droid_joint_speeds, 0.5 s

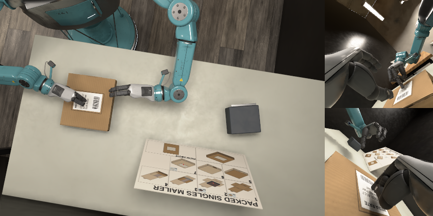R joints 57 49 -53 128 32 -39 33, 526 -62 60, 42 41 -81, 57 58 59, 0, tips 21 44 80, 18 41 122, 6 43 74. L joints 112 35 -124 67 27 79 66, 546 91 135, -18 -81 -56, 12 55 -83, 60, tips 15 -9 125, 22 -85 125, 4 -84 126. Torso joints 199. Base. Camera 723 209 1160, -7 2 -100, 29 96 0

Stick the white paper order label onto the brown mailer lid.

[-0.04, -0.02, -0.02, -0.04, -0.04, 0.04, -0.02, 1.00, 0.000, 0.000, 0.000, -0.003, 0.009, 0.003, 0.000, 0.000, 0.000, 0.12, 0.15, -0.03, 0.10, -0.03, 0.05, 0.07, 0.00, 0.000, 0.029, -0.003, 0.000, -0.028, -0.002, 0.000, -0.031, 0.000, 0.000, 0.000, 0.000, 0.000]
